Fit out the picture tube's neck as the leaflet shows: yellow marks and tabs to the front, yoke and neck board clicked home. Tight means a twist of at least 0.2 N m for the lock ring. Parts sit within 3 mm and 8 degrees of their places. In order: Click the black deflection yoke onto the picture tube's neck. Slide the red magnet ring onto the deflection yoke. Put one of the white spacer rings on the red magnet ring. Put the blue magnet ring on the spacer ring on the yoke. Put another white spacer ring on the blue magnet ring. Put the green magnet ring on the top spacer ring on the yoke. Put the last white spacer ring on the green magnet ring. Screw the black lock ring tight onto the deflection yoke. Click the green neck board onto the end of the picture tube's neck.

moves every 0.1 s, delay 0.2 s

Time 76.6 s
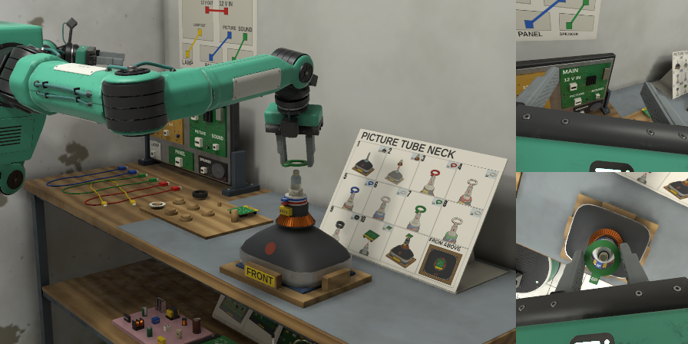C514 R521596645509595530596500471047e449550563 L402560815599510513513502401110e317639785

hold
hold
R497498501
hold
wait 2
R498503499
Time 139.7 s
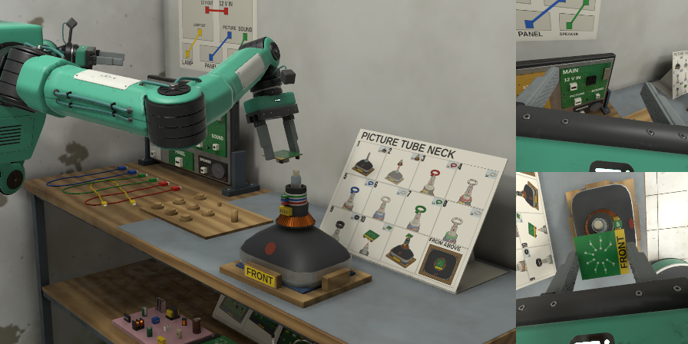C514 R514594649523594474426500433063e464559580 L402560816599510513513502401110e317639784

R513503485
R508505489
R503505495
R500505499
R498506501
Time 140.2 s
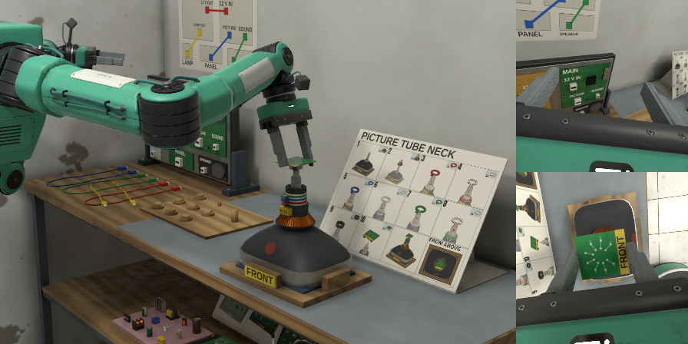C514 R520596642523594474426500433063e462558577 L402560815599510513513502401110e317639784

R498506501
R499505500
R499503500
R499503500
R499506500
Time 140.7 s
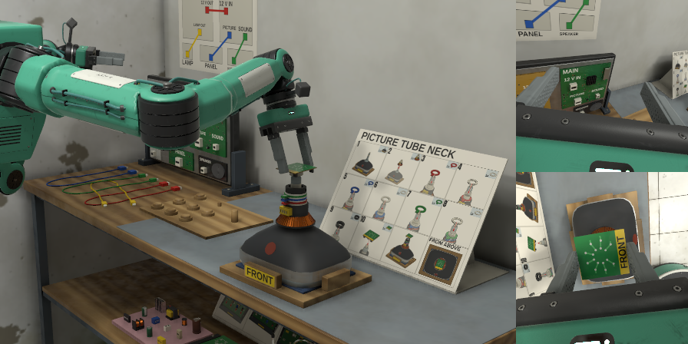C514 R520599642523594474426500433063e461559576 L402560815599510513513502401110e317639784

R499508500
R499510500
hold
hold
R499505499
R499500499
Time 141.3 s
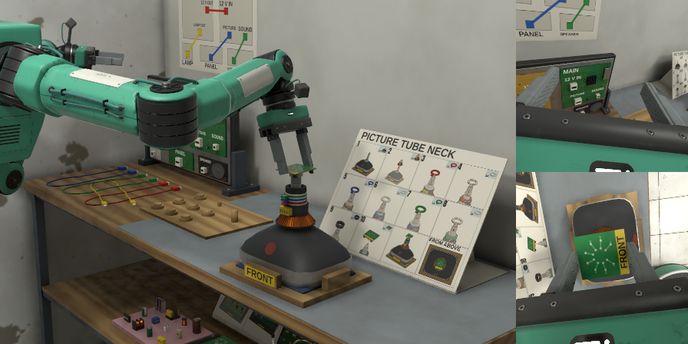C514 R520600642524594474426500433063e461559577 L402560816599509513513502401110e317639784

R499498499
R499496500
hold
R499495500
hold
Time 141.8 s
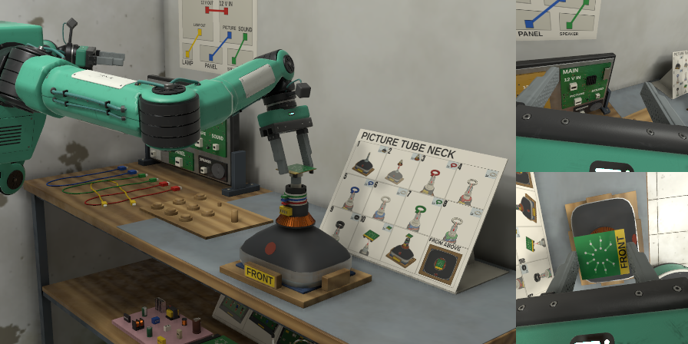C514 R520600642522594474426499433063e462559577 L402560816599510513513502401110e317639784

hold
R498498500500500500500
hold
hold
hold
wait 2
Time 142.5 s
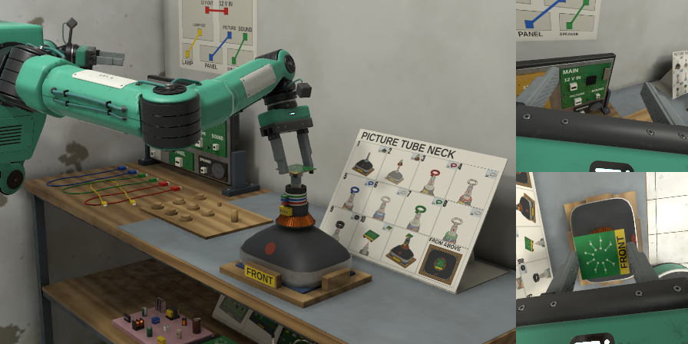C514 R520600642521594473426497433063e462559577 L402560816599510513513502401110e317639784

hold
hold
R498498500500500499521
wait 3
R499498500501500499500
R500491500502500498500
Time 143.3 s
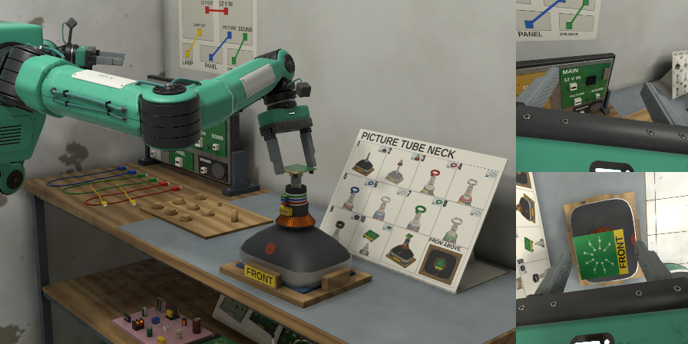C514 R520599642522594473426498433084e462559577 L402560815599510513513502401110e317639784

R499481500
R495471500
R489466500
R479465499
R470466499
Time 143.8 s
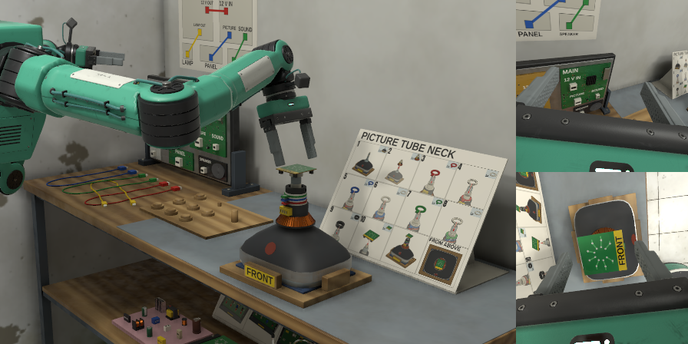C514 R519591642523594475426500433084e461557577 L402560815599510513513502401110e317639784

R466473499
R467481499e493488492 Le500500500
R474489499e495487492
R481492499e495489495 Le500499500
R489496500
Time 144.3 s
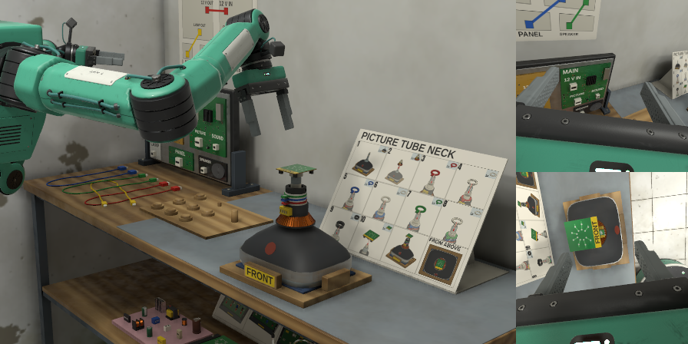C514 R506578642524594475426500432084e459554573 L402560815599510513513502401110e317639784

hold
hold
hold
hold
hold
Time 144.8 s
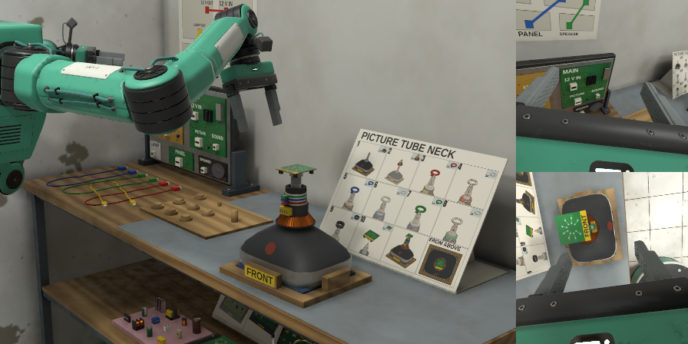C514 R502577641523594475426500433084e458551572 L402560816599510513513502401110e316639784

R498498501
hold
R498498501
hold
hold
R498499500
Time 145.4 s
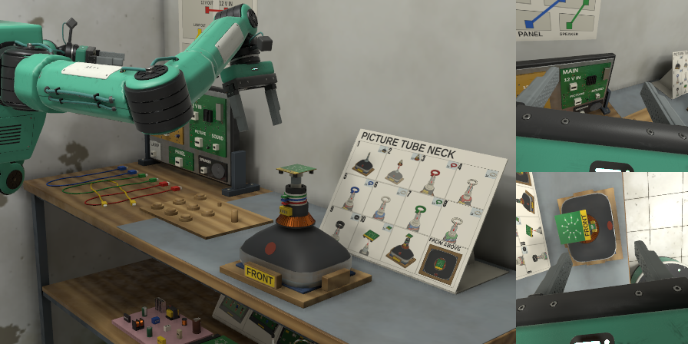C514 R502576642523594475426500433084e458551572 L402560815599510513513502401110e316639784

hold
hold
hold
hold
hold
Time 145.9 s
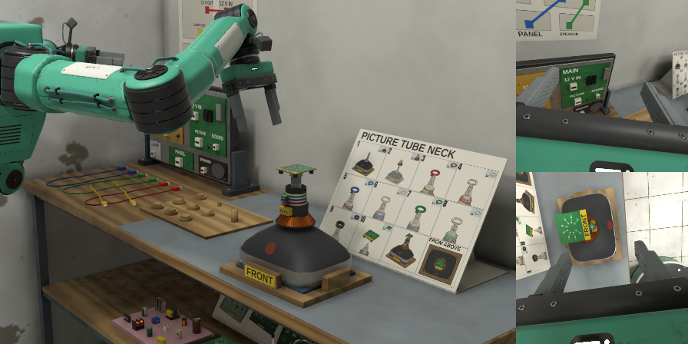C514 R501576642523594475426500433084e458551572 L402560815599510513513502401110e316639784

done
